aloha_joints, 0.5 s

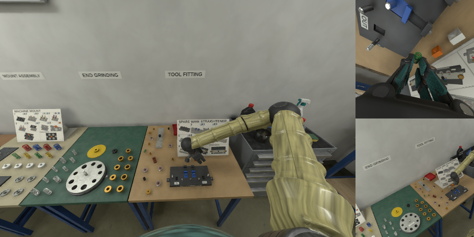R joints 97 51 52 121 -113 -88 -17, 588 -342 959, 2 -49 -87, 100 3 1, 15. Torso joints 836. Base. Head -17 36. Camera 134 -27 1701, 78 -24 -58, -29 -96 0
[1.698, 0.891, 0.911, 2.104, -1.980, -1.540, -0.300, 0.13, 0.836, 0.000, 0.000, 0.000, -0.299, 0.621]

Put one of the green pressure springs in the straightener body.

[1.622, 0.875, 1.042, 1.967, -1.614, -1.591, 0.242, 0.07, 0.836, 0.000, 0.000, 0.000, -0.296, 0.621]
